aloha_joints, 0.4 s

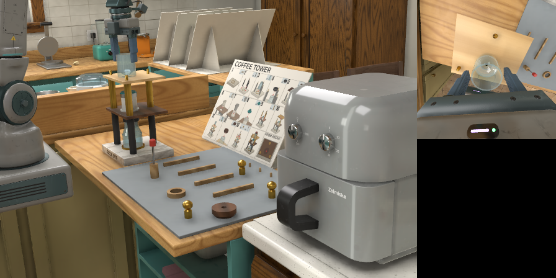R joints -27 5 -6 107 0 68 -1, 443 151 1207, 1 0 -100, 37 -93 1, 70. Torso joints 599. Base. Camera -154 -1482 1422, 46 85 -27, 87 -48 -5
[-0.473, 0.086, -0.100, 1.861, 0.002, 1.186, -0.009, 0.64, 0.599, 0.000, 0.000, 0.000]

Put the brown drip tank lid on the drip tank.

[-0.441, 0.037, -0.123, 1.786, -0.002, 1.308, -0.017, 0.67, 0.599, 0.000, 0.000, 0.000]
